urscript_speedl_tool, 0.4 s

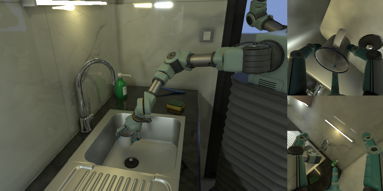R 394 -109 1066, -97 7 -24, -24 -4 97, 142, tips 0 -82 147, 71 41 147, -71 41 147. L -104 636 906, -42 86 28, 72 50 -47, 78, tips 0 46 146, 42 -25 146, -40 -23 146. Camera 1434, -1 41 91, 100 2 0

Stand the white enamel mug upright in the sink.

speedl(in_tool([0.000, 0.000, 0.000, 0.00, 0.00, 0.00]), a=5) # right
rq_move(0) # right
set_thumb([0.000, 0.000, 0.000]) # right
set_index([0.000, 0.000, 0.000]) # right
set_middle([0.000, 0.000, 0.000]) # right
speedl(in_tool([0.000, 0.044, 0.069, -0.25, 0.02, 0.00]), a=5) # left
rq_move(141) # left
set_thumb([0.000, 0.003, 0.000]) # left
set_index([0.000, -0.003, 0.000]) # left
set_middle([0.000, -0.003, 0.000]) # left
